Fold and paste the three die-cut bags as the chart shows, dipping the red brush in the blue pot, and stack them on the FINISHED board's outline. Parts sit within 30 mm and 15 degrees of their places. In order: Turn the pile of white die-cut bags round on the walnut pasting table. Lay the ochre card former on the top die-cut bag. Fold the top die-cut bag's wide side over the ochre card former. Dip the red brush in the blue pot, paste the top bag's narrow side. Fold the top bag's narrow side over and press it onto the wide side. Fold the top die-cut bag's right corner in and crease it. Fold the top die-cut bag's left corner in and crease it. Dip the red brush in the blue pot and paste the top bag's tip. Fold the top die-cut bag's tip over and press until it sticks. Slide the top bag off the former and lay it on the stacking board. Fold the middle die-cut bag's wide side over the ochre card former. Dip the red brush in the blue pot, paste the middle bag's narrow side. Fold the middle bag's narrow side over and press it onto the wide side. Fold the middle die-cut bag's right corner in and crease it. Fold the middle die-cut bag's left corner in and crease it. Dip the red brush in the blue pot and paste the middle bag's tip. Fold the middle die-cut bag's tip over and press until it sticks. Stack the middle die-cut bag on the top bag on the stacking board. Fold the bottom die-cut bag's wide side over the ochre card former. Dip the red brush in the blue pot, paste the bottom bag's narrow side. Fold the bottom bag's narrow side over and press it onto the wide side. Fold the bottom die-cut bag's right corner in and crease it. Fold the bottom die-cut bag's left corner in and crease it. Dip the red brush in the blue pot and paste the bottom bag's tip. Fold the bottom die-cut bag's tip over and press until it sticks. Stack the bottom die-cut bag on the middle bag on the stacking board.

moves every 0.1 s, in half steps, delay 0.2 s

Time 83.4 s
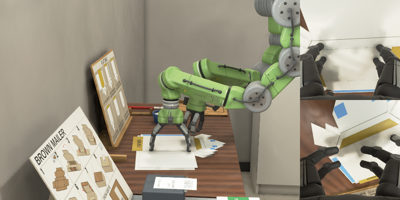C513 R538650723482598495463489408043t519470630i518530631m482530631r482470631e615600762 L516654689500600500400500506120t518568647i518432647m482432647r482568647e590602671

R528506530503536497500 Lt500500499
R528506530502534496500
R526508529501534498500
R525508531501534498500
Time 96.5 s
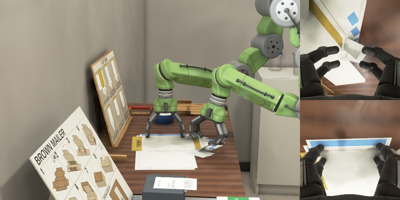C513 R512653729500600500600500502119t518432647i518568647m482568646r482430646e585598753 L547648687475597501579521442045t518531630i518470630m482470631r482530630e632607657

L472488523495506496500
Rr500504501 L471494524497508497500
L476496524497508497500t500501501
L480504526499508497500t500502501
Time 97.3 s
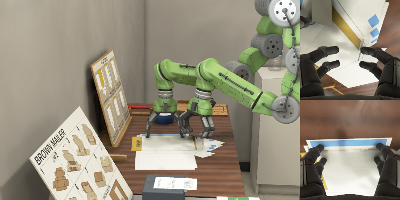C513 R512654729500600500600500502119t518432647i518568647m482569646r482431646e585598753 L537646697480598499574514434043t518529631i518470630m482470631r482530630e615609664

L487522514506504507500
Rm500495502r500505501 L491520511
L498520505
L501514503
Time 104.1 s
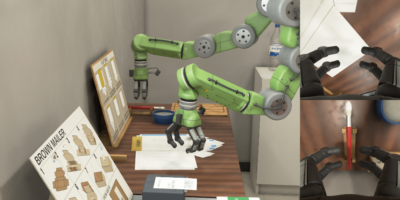C513 R485639814501600499494499400036t518474631i518526630m482526631r482474631e557573788 L527644655495600505572507431044t518530631i518470630m482470631r482530630e603606665

hold
hold
hold
R501498498
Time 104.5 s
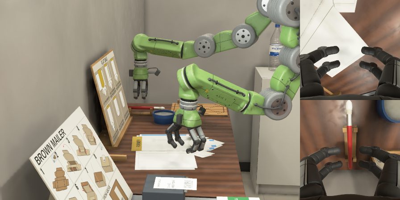C513 R485638815500600500492500400036t518474631i518526630m482526631r482474631e557573788 L528645655495600505572507431044t518530631i518470630m482470631r482530630e603606665

R501498498
hold
hold
hold
R503518499500502500500t500505500i500495500m500495500r500505500
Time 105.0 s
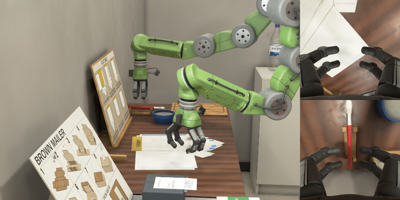C513 R484639815500600500492500400036t518474631i518526630m482526631r482474631e557573788 L527645655495600505572507431044t518530631i518470630m482470631r482530630e603606665

R500540500
R500550500t500504500i500495500m500495500r500505500
R500546500t500502500i500495500m500495500r500505500
R502538501t500502500i500495500m500495500r500505500
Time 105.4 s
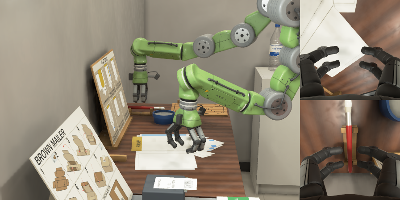C513 R484644815500600500492500400027t518479631i518522630m482522631r482478631e556574788 L528645655495600505572507431044t518530631i518470630m482470631r482530630e603606665

R503528499t500502500i500495500m500495500r500505500
R503514499t500503500i500495500m500495500r500505500
Rt500504500i500495500m500495500r500505500
Rt500504500i500495500m500495500r500505500
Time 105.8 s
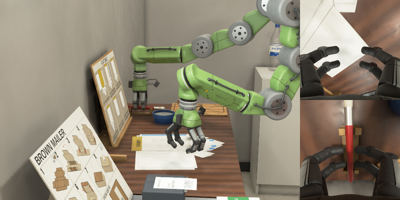C513 R484652815501600500491500400019t518481631i518517630m482517631r482484631e555574789 L527645655495600505572507431044t518530631i518470630m482470631r482530630e603606665

Rt500504500i500495500m500495500r500501500
Rt500504500i500501500m500500499
Rt500502499r500500499
Rt500503497i500493496m500493496r500508496
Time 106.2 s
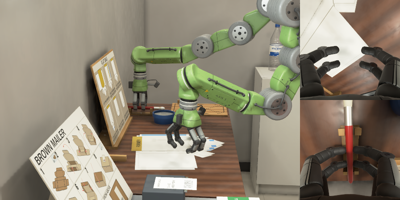C513 R484652815500600500491500400011t518486631i518513631m482513632r482486631e555574789 L528645655495600505572507431044t518530631i518470630m482470631r482530630e603606665

Rt500506495i500485492m500485492r500514492
Rt500509494i500481490m500481490r500517490
Ri500484491m500483491
R503494499m500484491
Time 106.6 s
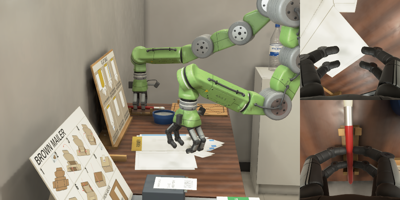C513 R484652815500600500491500400008t518487630i518512630m482512630r482487630e555574789 L527645655495600505572507431044t518530631i518470630m482470631r482530630e603606665

R504476500501500503500e508514497
R509456500502500505500
R520434494502502516500
R529420485503504528500
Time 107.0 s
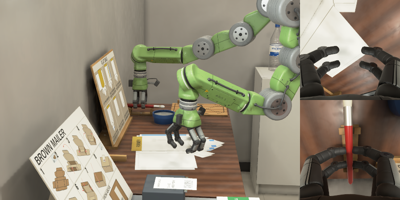C513 R484649815499600500491500400008t518487630i518511630m482511630r482487630e556575788 L527645655495600505572507431044t518530631i518470630m482470631r482530630e603606665

R527434470505508533500
R516454459507512534500
R510470454507514534500
R511472452509514535500
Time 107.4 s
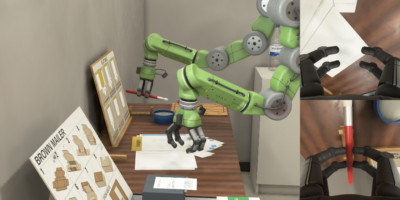C513 R488635811479598504487501401008t518487630i518511630m482511630r482487630e571586783 L528644655495600505572507431044t518530631i518470630m482470631r482530630e603607665

R513472451509514535500
R516472450507514534500
R520474452507514534500
R522476451509514535500
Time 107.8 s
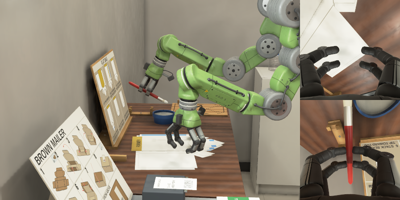C513 R490629801456589514476503403008t518487630i518511630m482511630r482487630e586596774 L527645655495600505572507431044t518530631i518470630m482470631r482530630e603607665

R521482453507514534500
R521492459506512531500
R514518473504508520500
R506542487
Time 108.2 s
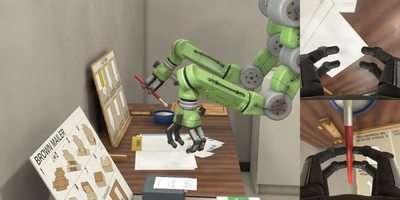C513 R493624791438575523465501406008t518487630i518511630m482511630r482487630e602602767 L528645655495600505572507431044t518530631i518470630m482470631r482530630e603607665

R501542498
R500528500
R504510500
R508498497
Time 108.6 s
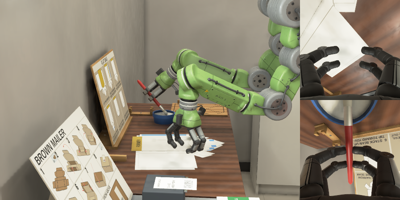C513 R494631789434571526463500407008t518487630i518511630m482511630r482487630e610605765 L527645655495600505572507431044t518530631i518470630m482470631r482530630e603607665

R507472494
R506448487500498500500
R509456471500492500500
R516484455500488500500
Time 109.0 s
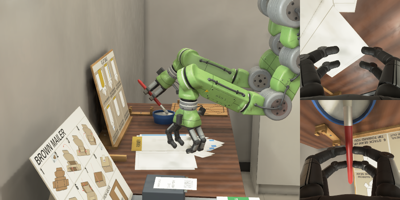C513 R495628788434571526463500407008t518487630i518511630m482511630r482487630e610605765 L528645655495600505572507431044t518530631i518470630m482470631r482530630e603607665

R522498446500486500500
R523500444500486500500
R523500444499486502500
R524502443499486502500
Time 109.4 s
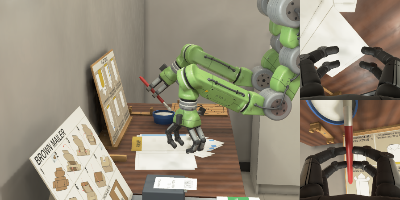C513 R498624779433571521470500405008t518487630i518511630m482511630r482487630e613604765 L527645655495600505572507431044t518530631i518470630m482470631r482530630e603607665

R524504443500486500500
R524504443500486500500
R524502443500486500500
R525502443498486499500
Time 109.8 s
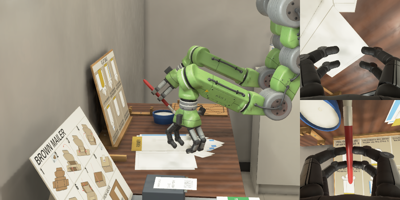C513 R503625765430570514481500402008t518487630i518511630m482511630r482487630e619605764 L528645655495600505572507431044t518530631i518470630m482470631r482530630e603607665

R525502443498486499500
R526504442500486500500
R525502443500484500500
R525502443500484500500e512504508
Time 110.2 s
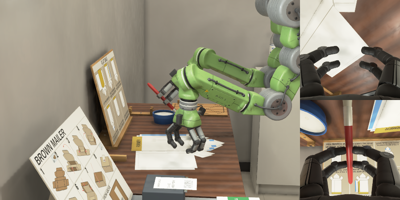C513 R508626753430571507491500400008t518487630i518511630m482511630r482487630e623604765 L528645655495600505572507431044t518530631i518470630m482470631r482530630e603607665

R526502442498486499500e510504507
R526502442498486499500e507502508
R525502443500486500500e507500508
R528504442500486500500e506500507
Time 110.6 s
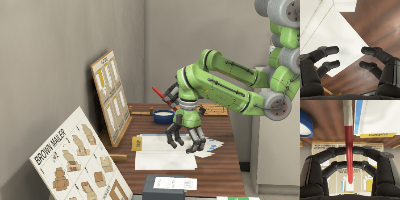C513 R513626740429571499501500400008t518487630i518511630m482511630r482487630e626605767 L527645655495600505572507431044t518530631i518470630m482470631r482530630e603607665

R528502442500486500500e503500508
R528502442500486500500e501500507
R528504442498486499500e499500506
R528504442498484499500e498500504
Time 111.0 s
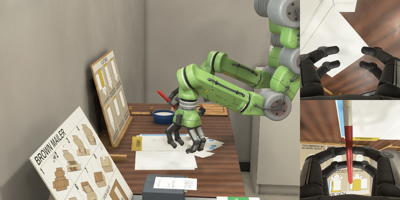C513 R518627727430571493512501401008t518487630i518511630m482511630r482487630e627605768 L527645655495600505572507431044t518530631i518470630m482470631r482530630e603607665

R528502442500484500500e497502503
R527502444500486500500e495502502
R529502445498486499500e493500501
R528502447498486499500e494500499
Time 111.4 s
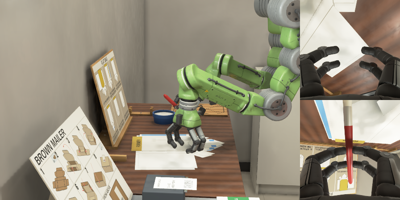C513 R524628715431571485522501402008t518487630i518511630m482511630r482487630e626605769 L527645655495600505572507431044t518530631i518470630m482470631r482530630e603607665

R517500466e496500500
R508500488e498500499
R503498499500498500500e500500500
Re502502501
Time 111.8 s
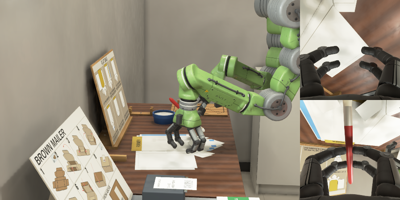C513 R528628706432571480529500404008t518487630i518511630m482511630r482487630e625605769 L528645655495600505572507431044t518530631i518470630m482470631r482530630e603607665

hold
R503500497
R513500477500494500500
R525504454500488500500
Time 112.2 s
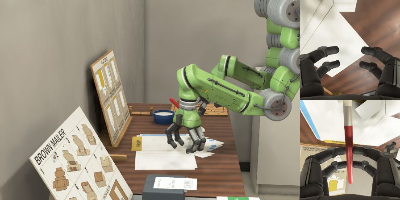C513 R528628706433571479530500404008t518487630i518511630m482511630r482487630e625605769 L527645655495600505572507431044t518530631i518470630m482470631r482530630e603607665

R535510432500484500500
R538518425500480500500
R528534447m500485492r500517490
R514546478497494501500
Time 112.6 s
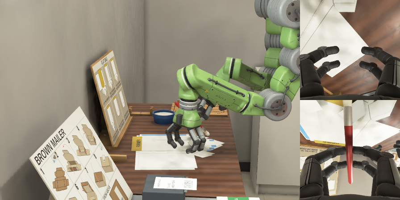C513 R534630694435571474538501408008t518487630i518511630m482511630r482487630e623605768 L528645655495600505572507431044t518530631i518470630m482470631r482530630e603607665

R506542496
R504526502
R501512507
R501502513
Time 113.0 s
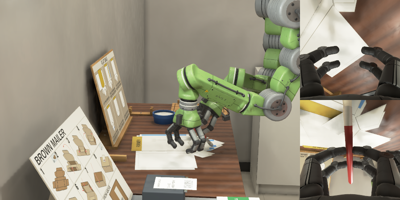C513 R536638689436571470542500409008t518487630i518511630m482511630r482487630e623607768 L527645655495600505572507431044t518530631i518470630m482470631r482530630e603607665

R502500516
R504500515500500500500
R510500511
R517500506
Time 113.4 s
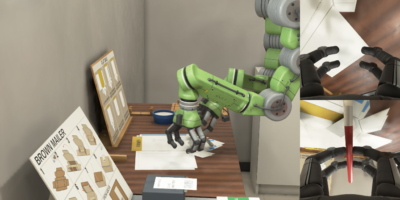C513 R536639692436571470542500409008t518487629i518511629m482511630r482487630e624607770 L528645655495600505572507431044t518530631i518470630m482470631r482530630e603607665

R515500496
R508500488
R501498483
R499498482
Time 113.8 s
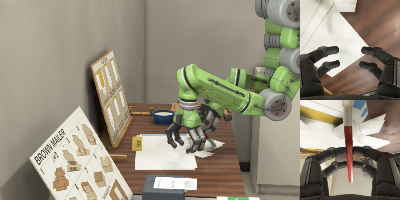C513 R539639692436571470542500409008t518487629i518511629m482511631r482488630e625606771 L528645655495600505572507431044t518530631i518470630m482470631r482530630e603607665

R496500489i500486492m500484490r500517489
R493498497
R493484506
R498474514
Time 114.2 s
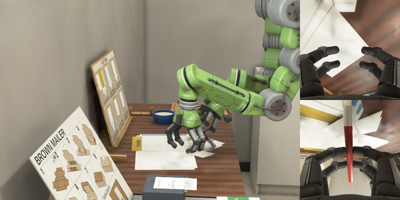C513 R538639689436571470542500409008t518487629i518511629m482511630r482488630e623607769 L527645655495600505572507431044t518530631i518470630m482470631r482530630e603607665

R499482530
R498496543
R497502549
R499502550
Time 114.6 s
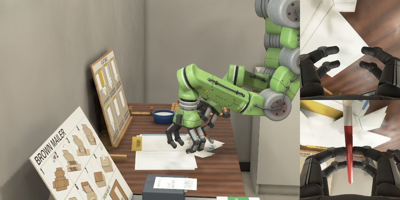C513 R537636693436571470542500409008t518487629i518511629m482511630r482488630e624606770 L527645655495600505572507431044t518530631i518470630m482470631r482530630e603607665

R499504550
R498506548
R499510530
R501514512
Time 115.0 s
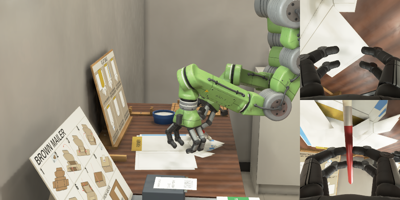C513 R536637704436571470542499409008t518487629i518511629m482511630r482488630e630605775 L528645655495600505572507431044t518530631i518470630m482470631r482530630e603607665

R501512507
R500504511
R502500516
R504500515
